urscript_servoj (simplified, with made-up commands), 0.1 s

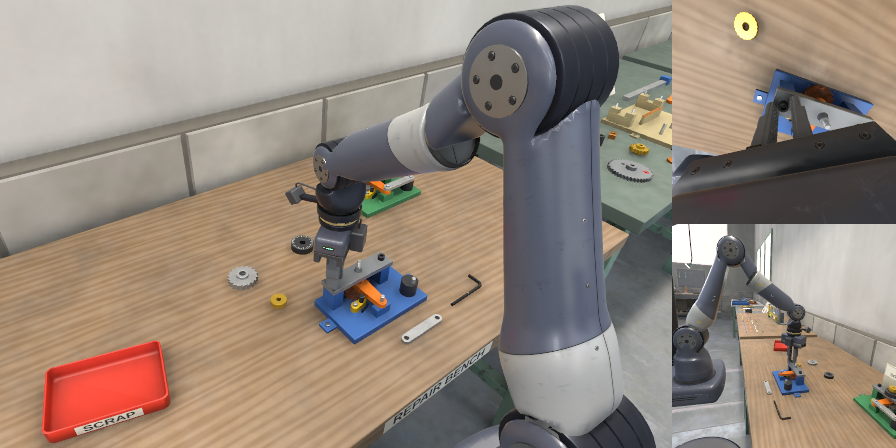R joints 3 32 93 0 56 139, 484 -21 78, -1 0 -100, 62 -79 0, 19. Torso joints 484. Base. Camera 14 365 641, 63 -51 -59, -60 -80 5
servoj([0.0518, 0.5508, 1.6175, 0.0009, 0.9799, 2.4266])
rq_move(212)
set_torso([0.484])
set_base([0.000, 0.000, 0.0000])

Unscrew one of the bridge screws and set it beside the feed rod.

servoj([0.0487, 0.5455, 1.6240, -0.0020, 0.9714, 2.8502])
rq_move(255)
set_base([0.000, 0.000, -0.0003])
